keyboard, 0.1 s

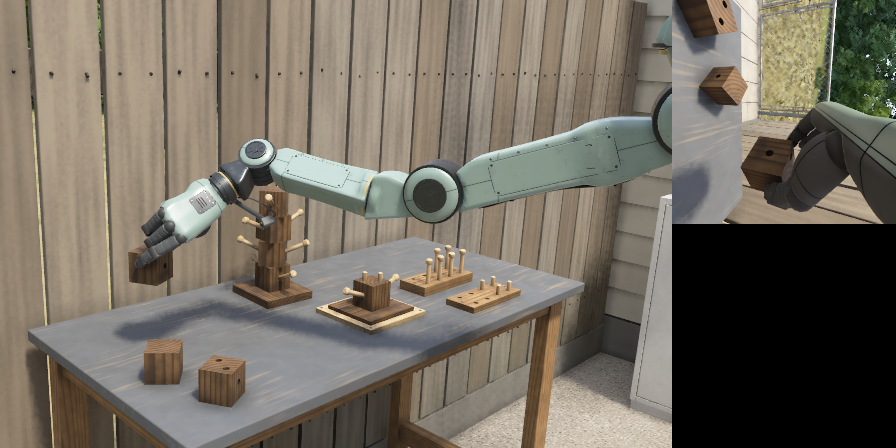R -320 387 1263, -71 67 21, -29 0 -96, 34, tips 20 19 149, 20 90 150, 8 54 76, -13 51 67. Camera 569, 1 24 97, 100 -4 0

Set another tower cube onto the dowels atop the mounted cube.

> r9 x15
